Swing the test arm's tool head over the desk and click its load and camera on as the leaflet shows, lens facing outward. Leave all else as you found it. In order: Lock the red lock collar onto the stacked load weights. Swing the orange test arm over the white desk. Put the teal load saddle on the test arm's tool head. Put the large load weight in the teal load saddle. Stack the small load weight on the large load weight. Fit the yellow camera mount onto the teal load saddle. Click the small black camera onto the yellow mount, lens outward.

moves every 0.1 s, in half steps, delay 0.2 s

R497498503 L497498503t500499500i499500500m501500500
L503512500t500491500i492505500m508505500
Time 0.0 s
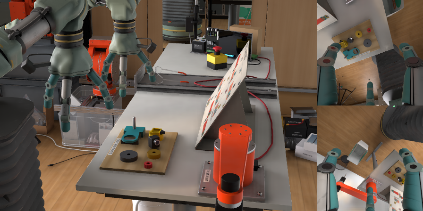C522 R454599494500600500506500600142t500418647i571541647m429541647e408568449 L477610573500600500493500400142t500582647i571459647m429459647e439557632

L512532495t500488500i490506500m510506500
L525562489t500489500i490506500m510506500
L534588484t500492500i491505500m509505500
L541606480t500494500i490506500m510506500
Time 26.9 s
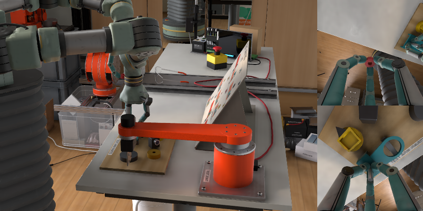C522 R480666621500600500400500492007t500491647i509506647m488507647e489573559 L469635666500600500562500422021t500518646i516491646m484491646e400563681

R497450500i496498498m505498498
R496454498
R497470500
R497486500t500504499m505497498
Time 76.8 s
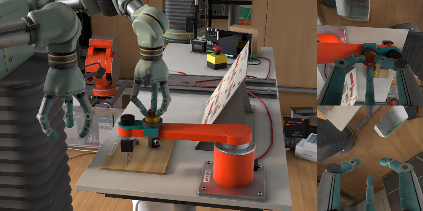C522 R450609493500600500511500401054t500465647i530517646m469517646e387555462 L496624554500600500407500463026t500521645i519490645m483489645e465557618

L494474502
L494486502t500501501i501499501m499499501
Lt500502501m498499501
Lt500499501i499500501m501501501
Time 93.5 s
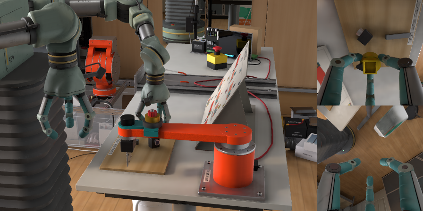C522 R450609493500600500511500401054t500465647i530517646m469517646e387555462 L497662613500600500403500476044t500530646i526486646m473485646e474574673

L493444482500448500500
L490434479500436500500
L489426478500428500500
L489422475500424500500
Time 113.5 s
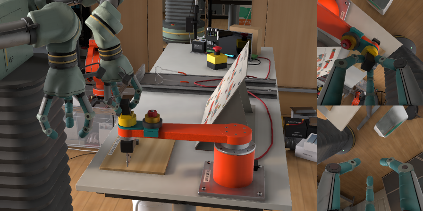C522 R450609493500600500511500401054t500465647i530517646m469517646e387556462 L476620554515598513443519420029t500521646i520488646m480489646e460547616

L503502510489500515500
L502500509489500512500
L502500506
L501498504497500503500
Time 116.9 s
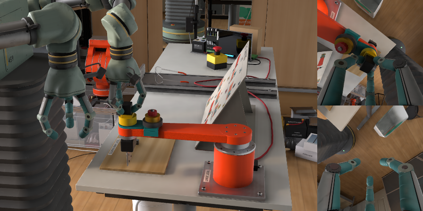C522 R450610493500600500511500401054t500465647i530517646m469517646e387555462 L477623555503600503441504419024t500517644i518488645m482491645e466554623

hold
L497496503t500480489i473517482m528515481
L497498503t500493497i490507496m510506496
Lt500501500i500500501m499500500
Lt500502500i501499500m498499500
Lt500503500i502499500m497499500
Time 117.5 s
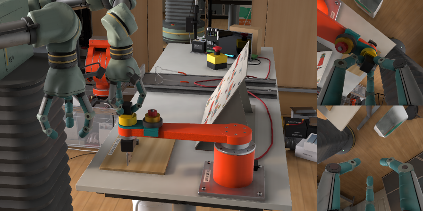C522 R450609493500600500511500401054t500465647i530517646m469517646e387555462 L477623556503600503441504419026t500518644i519487645m481490646e466554624

Lt500503500i502498500m497498500
Lt500510501i507497500m493495500
Li508497500m493495500
Lt500508502i505499501m495496501
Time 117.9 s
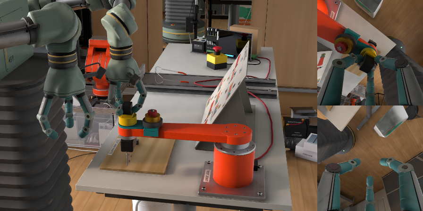C522 R450609493500600500511500401054t500465647i530517646m469517646e387555462 L477623556502600503441504419033t500522645i522485646m478489646e466554623

L497494503t500504501
L497474503
L497448503
L498426504
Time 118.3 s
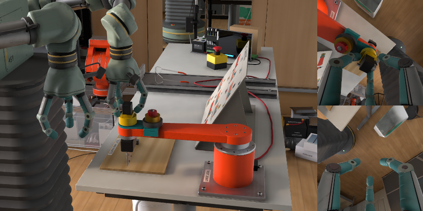C522 R450609493500600500511500401054t500465647i530517646m469517646e387555462 L477623556502600503441504419048t500532646i528484647m472484647e466554623

L498412504t500504500i504498500m497498500
L498402504t500513500i511494500m489494500
L497396503t500515500i513492500m487492500
L496410501
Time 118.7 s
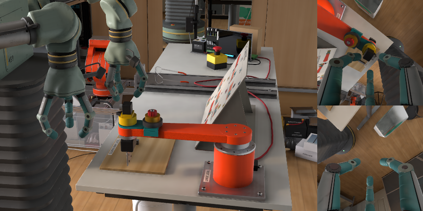C522 R450609493500600500511500401054t500465647i530517646m469517646e387555462 L477609556503600503441504419052t500534646i529483647m471483647e464546624

L497432503
L497462503t500502500i503499500
hold
hold
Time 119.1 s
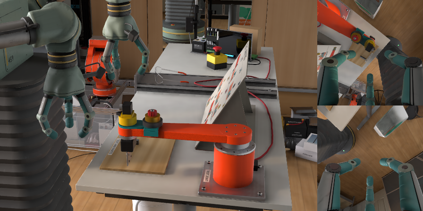C522 R450609493500600500511500401054t500465647i530517646m469517646e387555462 L477594556502600503441504419079t500547646i540476647m459476647e459536623

hold
hold
hold
hold
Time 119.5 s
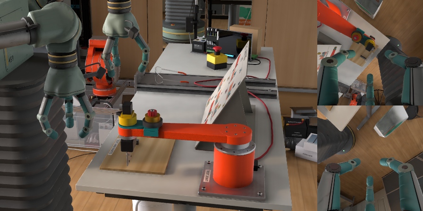C522 R450609493500600500511500401054t500465647i530517646m469517646e387555462 L477593556502600503441504419080t500548646i541476647m459476647e459535623

hold
hold
hold
hold
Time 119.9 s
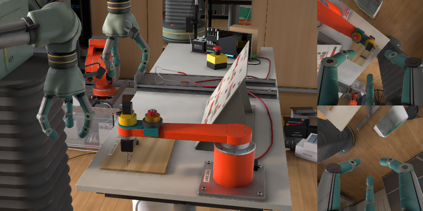C522 R450609493500600500511500401054t500465647i530517646m469517646e387555462 L477593556502600503441504419080t500548646i542476647m459476647e459535623

done
